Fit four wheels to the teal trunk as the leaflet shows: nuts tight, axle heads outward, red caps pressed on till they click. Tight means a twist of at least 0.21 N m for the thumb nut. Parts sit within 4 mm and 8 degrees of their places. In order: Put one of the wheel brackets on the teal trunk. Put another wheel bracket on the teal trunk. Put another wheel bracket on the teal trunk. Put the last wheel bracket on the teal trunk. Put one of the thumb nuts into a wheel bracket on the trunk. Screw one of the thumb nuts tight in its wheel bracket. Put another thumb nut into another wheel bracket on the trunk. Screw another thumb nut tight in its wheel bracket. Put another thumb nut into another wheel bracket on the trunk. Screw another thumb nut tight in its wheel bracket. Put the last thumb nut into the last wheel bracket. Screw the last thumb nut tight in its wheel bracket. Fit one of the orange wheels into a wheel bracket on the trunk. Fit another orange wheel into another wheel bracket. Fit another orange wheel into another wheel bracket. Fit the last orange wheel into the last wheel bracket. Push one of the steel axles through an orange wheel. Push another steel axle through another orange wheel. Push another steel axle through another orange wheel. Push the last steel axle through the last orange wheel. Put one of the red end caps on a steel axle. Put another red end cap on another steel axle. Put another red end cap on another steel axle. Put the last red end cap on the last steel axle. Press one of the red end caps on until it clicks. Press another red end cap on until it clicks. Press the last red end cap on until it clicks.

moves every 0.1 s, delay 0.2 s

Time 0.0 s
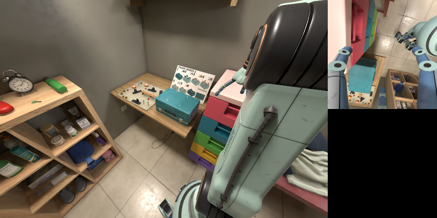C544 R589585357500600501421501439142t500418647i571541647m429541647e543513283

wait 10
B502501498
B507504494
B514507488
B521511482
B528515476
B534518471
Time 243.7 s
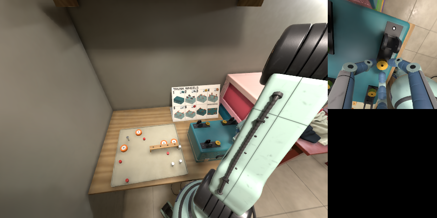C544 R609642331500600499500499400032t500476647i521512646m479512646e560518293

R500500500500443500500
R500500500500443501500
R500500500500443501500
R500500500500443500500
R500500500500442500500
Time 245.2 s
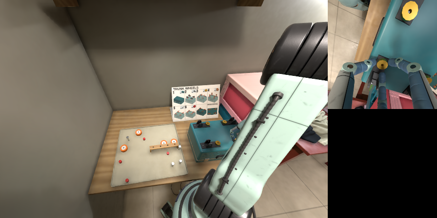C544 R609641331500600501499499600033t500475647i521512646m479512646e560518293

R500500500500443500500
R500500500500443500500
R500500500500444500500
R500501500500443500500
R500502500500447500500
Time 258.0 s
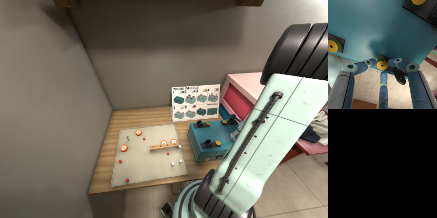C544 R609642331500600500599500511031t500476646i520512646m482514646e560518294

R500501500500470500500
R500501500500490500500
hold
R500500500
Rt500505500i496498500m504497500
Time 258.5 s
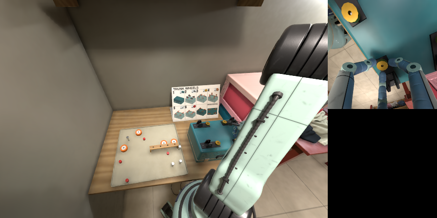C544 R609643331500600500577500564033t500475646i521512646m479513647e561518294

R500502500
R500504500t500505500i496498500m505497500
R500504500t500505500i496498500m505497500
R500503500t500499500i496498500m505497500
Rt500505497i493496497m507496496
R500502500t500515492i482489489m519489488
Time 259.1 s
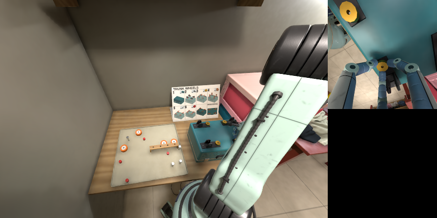C544 R609644331500600500577500564024t500479647i518510647m483510647e561519294

Rt500525486i472484479m529483478
R499501500500501500500t500526486i470483478m531483477
R500501500500507500500i471484479
R500500500500514500500t500524487m531482477
R500500500500517500500
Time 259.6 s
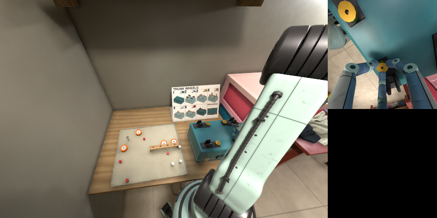C544 R609645331500600500577500564020t500482645i516508645m484509646e561519295

R500501500500518500500t500521489i472488482m527481480
R500500500500518500500t500517491i475492486m521483484
R500500501500517500500t500519489i471492483m523480481
R500500501500517500500t500522488i468492480m525477478
R500500500500517500500t500523487i466492479m525475477
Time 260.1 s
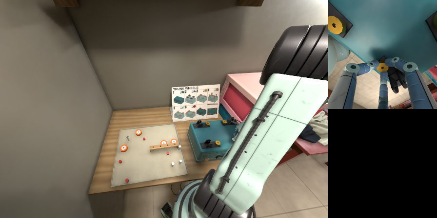C544 R609645331500600500591500540020t500482645i518505645m487512646e561519295

R500500501500513500500i465494479m524473477
R500500501500509500500i464496479m523472477
R500500500501507500500i465497479m522471477
R500500500500497500500i464498479m522470477
hold
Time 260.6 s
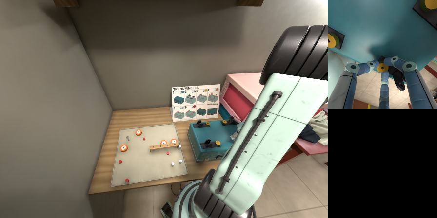C544 R608645332500600500599500513020t500483645i518502645m489514645e561519295

Rt501523487i464499479m522469477
hold
Rt501523487i464500479m522468476
Rt500512494i481495490m512482490
Rt500501500i500499500m501500500
Rt500498500i502500500m499501500
Rt500496500i503502500m497502500
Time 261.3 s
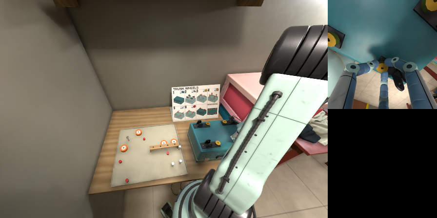C544 R609645332500600500599500516020t500482645i518504645m487513646e561519295

hold
hold
Rt500501500i500501500
Rt500501500i500503500m497499500
R500497500t500499501i500504501m496498501
R500493500i500504501
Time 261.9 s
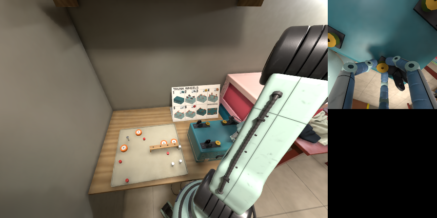C544 R608645331500600500599500516028t500478645i521505645m484516646e561519295

R500489500i500503501
R500486500t500498500i500503501m498499500
R500488500m498499500
Ri500502500
Rm499499500
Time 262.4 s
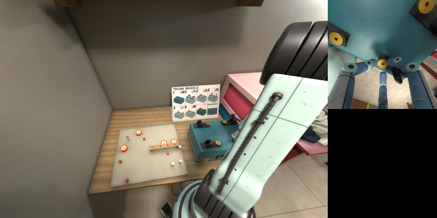C544 R608640331500600500599500516030t500477646i521510646m481514647e559518293

Ri500501500
hold
R497496501500499501500t500488500i511507500m489506500
R492488502501495502500t500480500i517510500m483510500
R481483505503489505500
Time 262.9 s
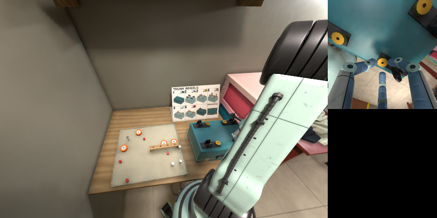C544 R608639331500600500599500516032t500476646i521512646m479512647e559517292

R467483508505482508500t500490500i510506500
R457486511507476509500
R451489512508473510500
R450493512509474510500
R449496512511474509500
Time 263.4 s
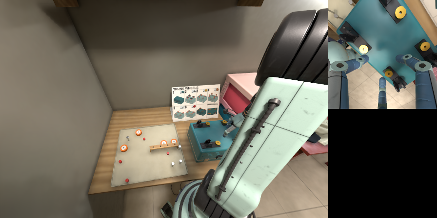C544 R592630336487599506588508546071t500456646i537522647m462522647e551514286

R448499513512474509500
R448502512512475509500
R449504513512477508500
R449505513513479507500
R449507512513481507500
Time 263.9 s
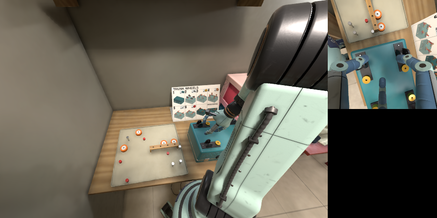C544 R566629342469594514558507581071t500456646i538522647m462522647e544513283

R448508512513483507500
R450510513512486507500
R450512512512488507500
R450513512511490507500
R451514512509493507500
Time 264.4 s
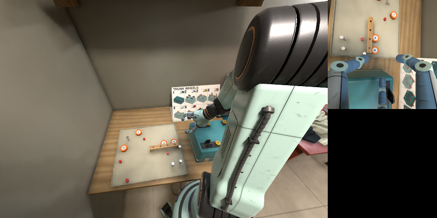C544 R537633349453586521527492596071t500456646i538522647m462522647e541514285

R451516513508495507500
R451517512507496508500
R452519512506497508500
R452521512506499507500
R453522512505499506500
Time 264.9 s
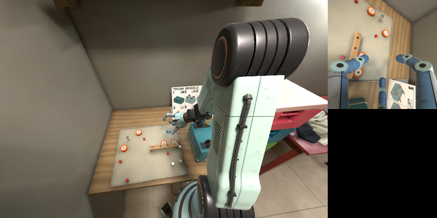C544 R506641357438574527516478596072t500456646i538522647m462522647e537518298

R453523512505498506500
R453524512506498506500
R454526512506498506500
R456528512506498505500
R456530512507497503500
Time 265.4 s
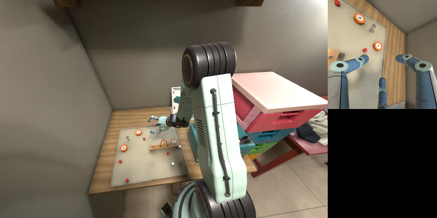C544 R479653364429563531515470594072t500456646i538522647m462522647e526530315

R458530511507497502500
R462529510506497502500
R471526508505498502500
R481522505503499501500
R490515503
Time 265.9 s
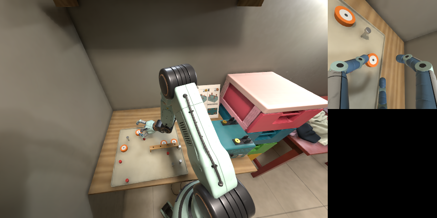C544 R457668370424556534511460591072t500456646i538522647m462522647e511548328

R496507501
hold
hold
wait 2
R498507501
R496513502
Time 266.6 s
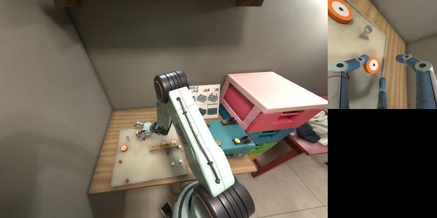C544 R453674371424555534511458590072t500456646i538522647m462522647e506555331

R495513502
R495511502501500500500
R496511502
R496509502
hold
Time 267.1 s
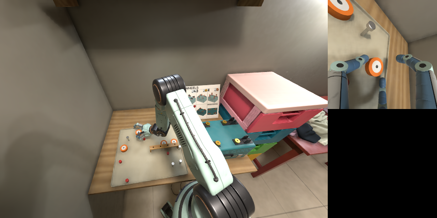C544 R451679372424555535511458590072t500456646i538522647m462522647e504560333

R499501500
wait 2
Rt500505500i495497500m505497500
Rt500511500i490494500m510494500
Rt500512500i490494500m510494500
Rt500505500i496498500m504498500
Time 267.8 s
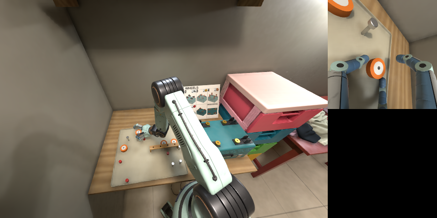C544 R450681372424555535511458590070t500457646i537522647m463522647e503562334

Rt500503499i495497498m506496498
Rt500507498i491495497m511492496
R500498500t500510497i488493496m514490495
R500489500m512491496
R502478500t500513497i492496498m512489496
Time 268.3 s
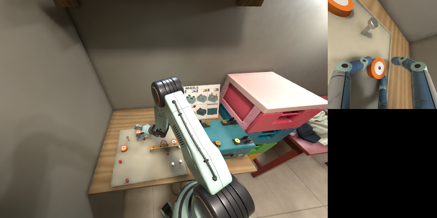C544 R449681372424555535511458590050t500466646i526515645m471518646e503562334

R508467500497499498500m510487496
R515459500495498495500t500513496
R523455499495496491500m509485495
R530455499496493489500
R536459499498490487500
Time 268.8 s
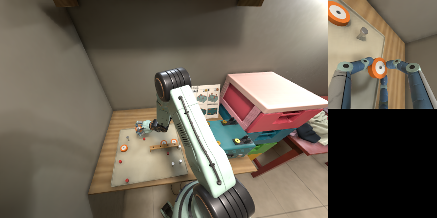C544 R453668372425558532508461592039t500468646i515509642m474520646e509549327

R540461499500487485500
R544465499500485485500t500511497m509484495
R545469499498486486500
R548472499493490486500
R549475499489495487500
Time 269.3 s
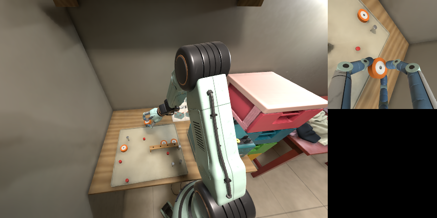C544 R473646371437576517481464591038t500468646i514509642m474520646e523528311

R550478499485501487500
R552480499482507486500m509484495
R552482499480513486500
R552484498479517485500
R553487498478520483500
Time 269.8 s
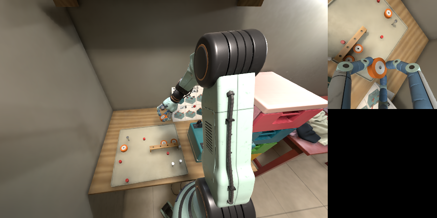C544 R501633369456590496471490595039t500467647i514509642m473519646e532522305

R553489499478523481500
R554491499478526478500
R553493498479528476500
R552497498481529474500
R551500498483530472500m509484495
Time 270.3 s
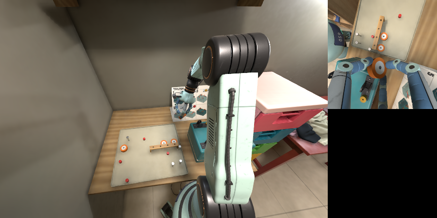C544 R531626368479594472516531594039t500467647i514509642m473518647e537525310

R547505498484528471500
R539510498487524473500
R524514499492515482500
R510516500497507491500
R502511499
